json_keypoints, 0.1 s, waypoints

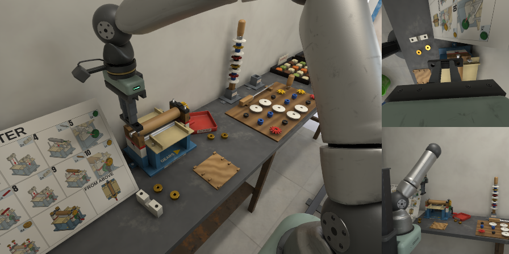R 551 70 234, 0 0 -100, 100 0 0, 19. Base. Camera 111 284 569, 55 -56 -62, -70 -72 2
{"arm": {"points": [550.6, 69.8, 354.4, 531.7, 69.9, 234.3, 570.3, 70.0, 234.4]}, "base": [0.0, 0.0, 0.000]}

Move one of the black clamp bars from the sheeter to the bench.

{"arm": {"points": [479.3, 123.0, 353.9, 469.1, 123.3, 234.0, 489.1, 123.3, 233.9]}, "base": [0.0, -0.3, 0.000]}
